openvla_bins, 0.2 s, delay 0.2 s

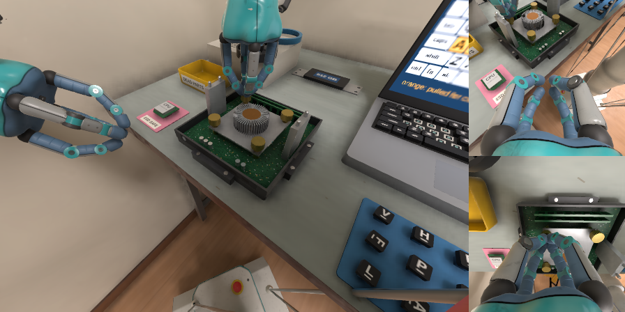R 21 -120 299, -1 64 77, 11 77 -63, 0, tips 0 -6 124, 7 0 124, 0 7 124, -7 0 124. L -160 -33 230, 81 31 49, 47 15 -87, 14, tips 0 14 123, 13 0 123, 0 -14 123, -14 0 123. Base. Head -21 50. Camera 1062, 0 -64 -77

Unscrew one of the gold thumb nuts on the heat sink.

128 128 128 128 71 60 0 128 128 128 128 128 128 128 128 128 128 128 128 128 128 128 128 128 128 29 128 128 128 128 128 128 128 128 128 128 128 128 128 128 128 128 128
